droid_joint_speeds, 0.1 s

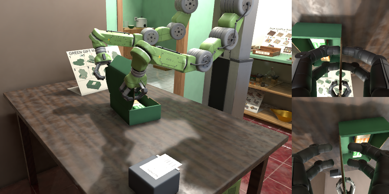R joints 11 20 47 30 76 -131 -134, 597 -183 157, -4 47 -88, -100 4 7, 27, tips 18 -22 131, 18 21 130, -18 21 131, -18 -21 130. L joints 6 23 25 60 84 -141 -121, 591 135 157, -2 -47 -88, 100 1 -2, 0, tips 18 8 130, 18 -6 130, -18 -6 130, -18 8 131. Torso joints 709. Base. Camera 1003 1071 544, -43 -83 -35, -89 45 2

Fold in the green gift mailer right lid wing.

[0.00, 0.00, 0.00, 0.00, 0.00, 0.00, 0.00, 0.81, 0.000, 0.034, -0.005, 0.000, -0.031, 0.001, 0.000, -0.034, 0.000, 0.000, 0.026, -0.002, 0.00, 0.00, 0.00, 0.00, 0.00, 0.00, 0.00, 1.00, 0.000, 0.000, 0.000, 0.000, 0.000, 0.000, 0.000, 0.000, 0.000, 0.000, 0.000, 0.000, 0.000, 0.000, 0.000, 0.00]
